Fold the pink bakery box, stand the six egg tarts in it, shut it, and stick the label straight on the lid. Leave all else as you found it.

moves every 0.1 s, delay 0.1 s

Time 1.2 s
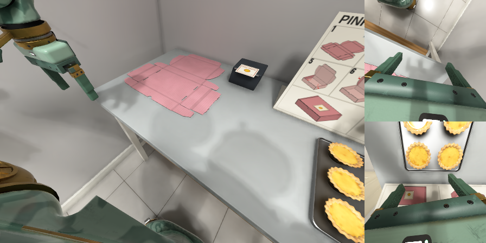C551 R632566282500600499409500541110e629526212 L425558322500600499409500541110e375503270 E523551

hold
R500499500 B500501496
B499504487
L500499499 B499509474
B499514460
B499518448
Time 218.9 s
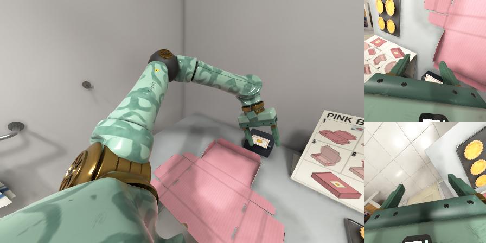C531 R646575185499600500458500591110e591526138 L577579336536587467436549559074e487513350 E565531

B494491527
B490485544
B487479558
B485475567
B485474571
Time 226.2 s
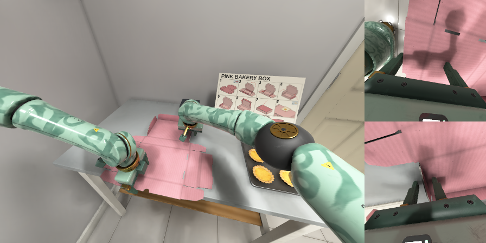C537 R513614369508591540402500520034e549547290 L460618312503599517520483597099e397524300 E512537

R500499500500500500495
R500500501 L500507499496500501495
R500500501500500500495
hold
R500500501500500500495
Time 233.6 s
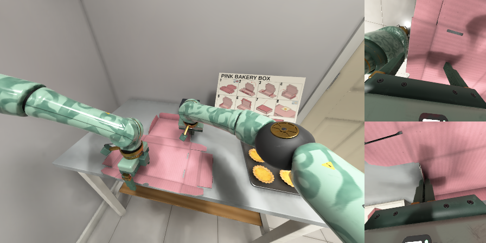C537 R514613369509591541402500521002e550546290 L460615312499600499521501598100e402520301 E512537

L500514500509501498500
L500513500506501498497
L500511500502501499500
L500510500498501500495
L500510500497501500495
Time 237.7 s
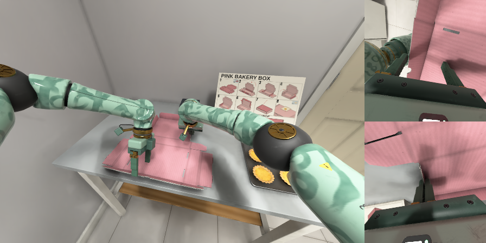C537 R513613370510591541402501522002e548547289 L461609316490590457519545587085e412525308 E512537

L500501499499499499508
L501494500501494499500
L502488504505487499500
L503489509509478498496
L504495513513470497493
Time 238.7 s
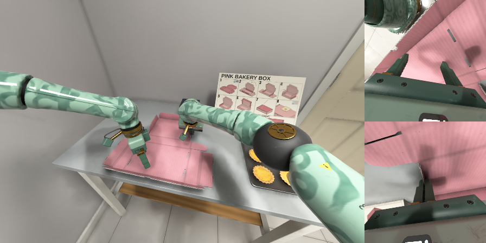C537 R514614370510591541402501522002e549547289 L464607325517598490454517587079e399520299 E512537

L502502516515467496496e499489494
L501501517515466496500e504487497
L500502517515466497496e509490502
L500504516514466497500e512497507
L499507513514469497500e511505510
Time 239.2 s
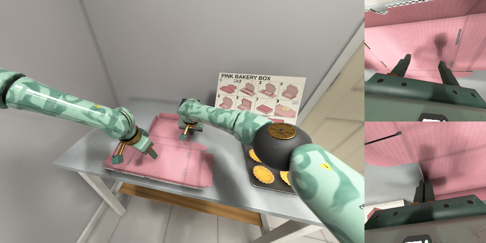C537 R514614370510591541402501522002e549547289 L464608333517594528412502548071e399514297 E512537

L499512509510478497500
L500515505506488498500
L500514502
L500511500
L500510499
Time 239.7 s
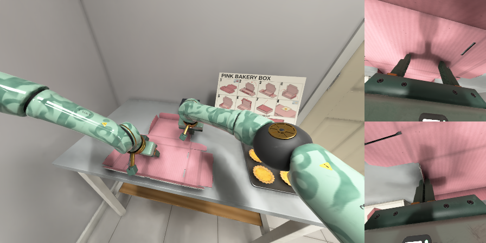C537 R514613370510591541402501522002e549547289 L464614337510590543403500523071e404519301 E512537

L500513499
L500514499
hold
hold
R499492499508500499490 L499513499
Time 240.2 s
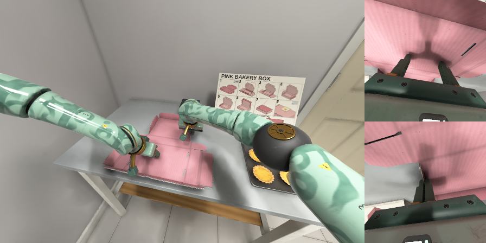C537 R514614370510590542402501522002e549547290 L464615337510589545403500523071e404520303 E512537

R499483497517500497500 L499512499
R500477494521500496500
R499476491520500496500e518475499 L500511499
R497474487518500497500e515479498 L500511500498499500500
R495472483514500497500e509478497
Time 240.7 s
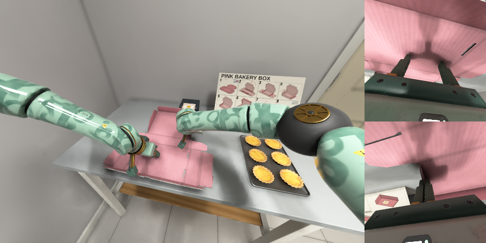C537 R514605367516572567403500523002e557536290 L464614337511589545403500524071e404519302 E512537

R494474478510499498500e504474496
R493476475506499499500e504474495
R492480472502500500500
R492483470
R491488469
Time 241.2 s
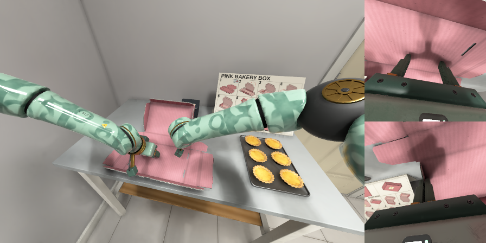C537 R511594356518560578403500523003e559526288 L464614337511589544403500524071e403519302 E512537

R490492469
R491496471
R491498472
R491501473
R491502477497499501500
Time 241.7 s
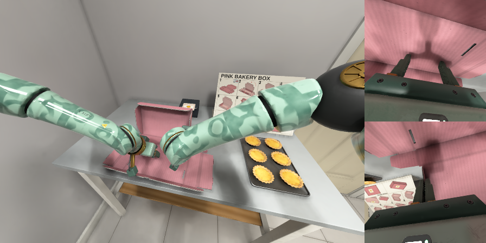C537 R508592342518560578403500523003e557519287 L464614337511589544403500524071e403519302 E512537

R494501493488499503500
R498499510478499505500
R501498519472499507500
R501498520472498507500
R500500521474498507500
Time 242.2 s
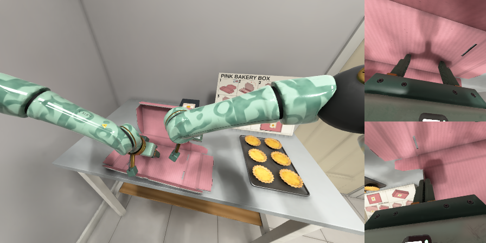C537 R509593343514581557403501524002e562520287 L464614337510589544403500523071e403519302 E512537

R500502521475499507500
R501503521475499506500
R500503519476499506532
R499501512485499505500
hold
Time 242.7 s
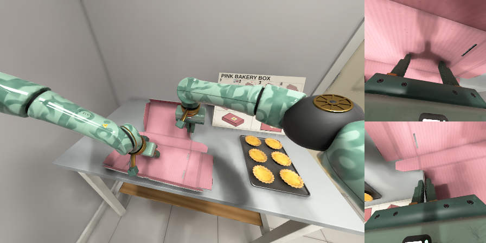C537 R510594353504598518403500523023e557533290 L464614337510589545402500522071e404519302 E512537

hold
hold
hold
R500501501499500500500
hold
R499495494500500500506
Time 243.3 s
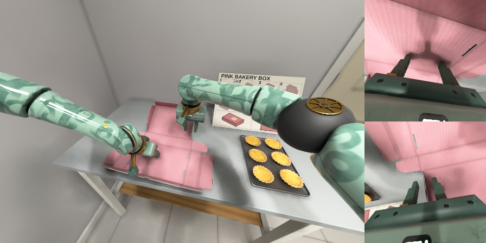C537 R510594354503599516403499522034e555534290 L464614337510589545402500522071e404519303 E512537

R497485480
R505486481498499503480
R520499498495499510500
R533513517492499515471
R539518525491499517500
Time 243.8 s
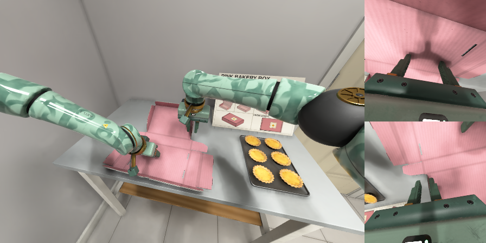C537 R513590348498599514403495522020e565531289 L464614337510589545402500522071e404519303 E512537

R532515521494499513500
R517508512
R504503504
R499501501500500500500
hold
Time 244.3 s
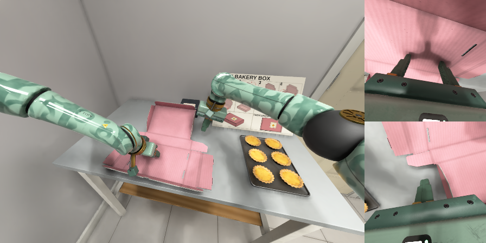C537 R525595356480598506405479521000e571540289 L464614337510589545402500522071e404519303 E512537

R501509500
R503525497500502500500
R503538496e508515499
R501541498
R499532498
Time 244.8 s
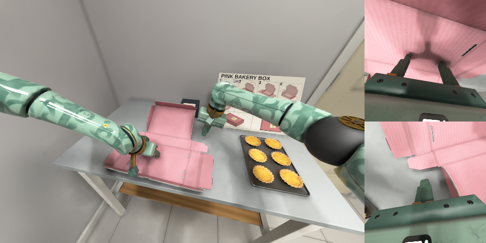C537 R526604354479598506405479523000e574544289 L464614337510589545402500522071e404519303 E512537

R498520494
R497505490
R494493489
R491485489
R487484489499500500500
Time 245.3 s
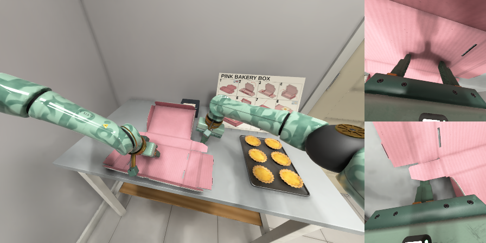C537 R525612350480598506405479523000e577547288 L464615337510589545402500522071e404519303 E512537

R483486486
R483490482
R482494483499500499500
R480497488499500498500
R476499494499500496500
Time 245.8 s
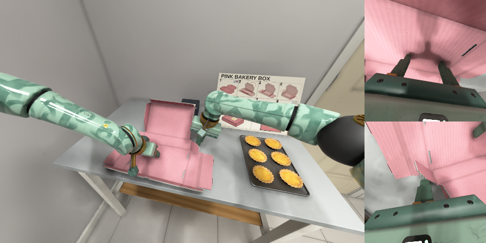C537 R517605342480598506405479524000e578541288 L464615337510589545402500522071e404519303 E512537

R475502497498500495500
R476507502498500494500
R478512506498500494500
R482515510499500495500
R487515512
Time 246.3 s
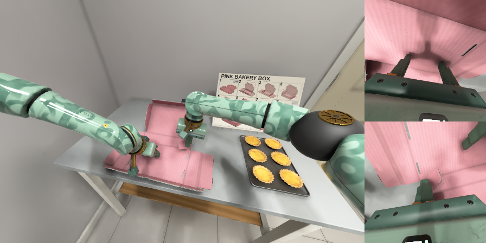C537 R506607341489599503404489524000e563541290 L464615337510589545402500522071e404519303 E512537

R492512510500500499500
R496507506
R503497499500500501500
R512484491501500503500
R523476490501500505500e545478498
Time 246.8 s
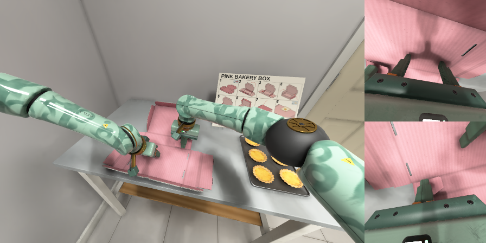C537 R502611344491600503403491524000e556544291 L464615337510589545402500522071e404519303 E512537

R532475494502500508500
R532476495501500508500
R527473491501500506500
R514478480
R502488464
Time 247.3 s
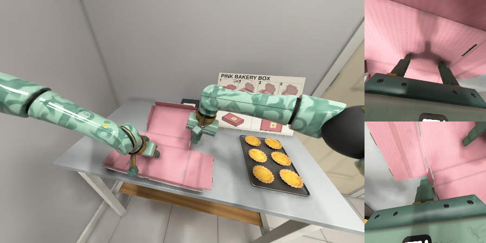C537 R515598339481598506405480524000e579535287 L464614337510589545402500522071e404519303 E512537

R495498453
R493501448
R492502448
R491502447
R491502447
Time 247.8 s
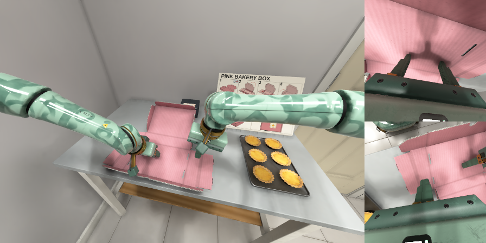C537 R514595316480598507405479524000e590528283 L464614337510589545402500522071e404519303 E512537

R492502448
R493505452
R494509459499499501500
R495519472
R498530488
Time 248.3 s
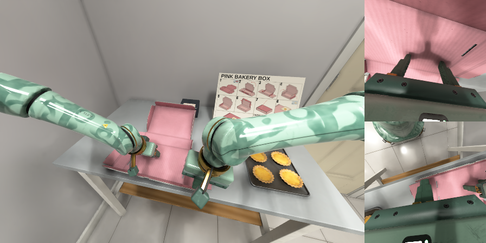C537 R510596291480598507405479523000e591523281 L464614337510589545402500522071e404519303 E512537

R500534500
R501528507
R501515511
R502503515
R500493519
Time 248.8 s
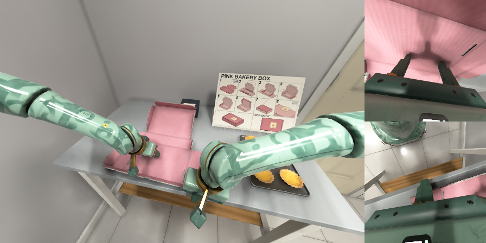C537 R510609289479598506405479523000e590532283 L464614337510589545402500522071e404519303 E512537

R496488521
R494490524
R494495527
R493499527500500499500
R488501524499500497500
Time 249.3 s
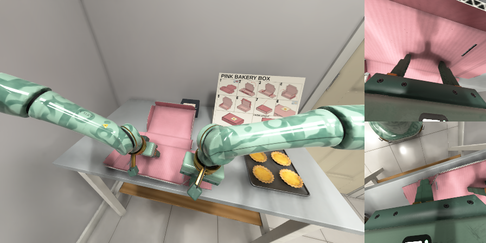C537 R508605300479598506405479523000e588531284 L464614337510589545402500522071e404519303 E512537

R483502519499500496500
R479504515499501495500
R478506510499501495500
R478509503499500494500
R479511497499500495500
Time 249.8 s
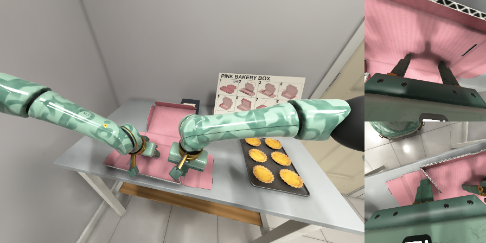C537 R500607309487599504404486524000e574531288 L464614337510589545402500522071e404519303 E512537

R481511492
R487508493500500499500
hold
R505497503500500501500
R518488509501500503500
